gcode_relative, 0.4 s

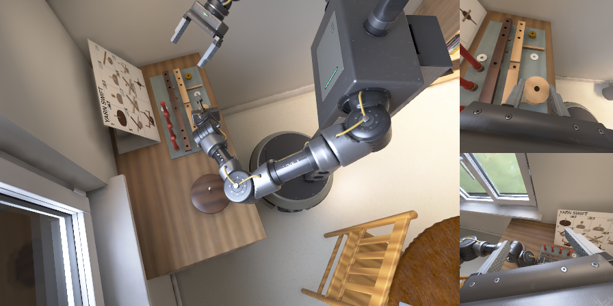R 557 25 518, 58 58 -57, 71 -71 0, 110. L 543 -25 107, 17 -71 -68, -97 -22 -1, 44. Base. Camera 434 588 1142, -1 -37 -93, -100 -3 2

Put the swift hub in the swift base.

T2 G91 G1 X-2.3 Y91.6 Z21.6 A-0.4 B0.1 C4.9 S33.7
